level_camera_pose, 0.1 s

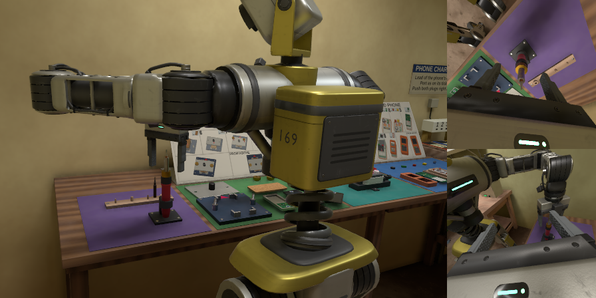R 52 126 1027, -59 23 -78, -81 -8 59, 110. L -142 291 971, 0 100 0, -89 0 46, 83. Base. Camera 452, 1 24 97, 100 -5 0
R513531507441523422419492559110 L465573493500600500411500546083 B500500500

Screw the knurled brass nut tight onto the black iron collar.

L464561493500600500405500533110
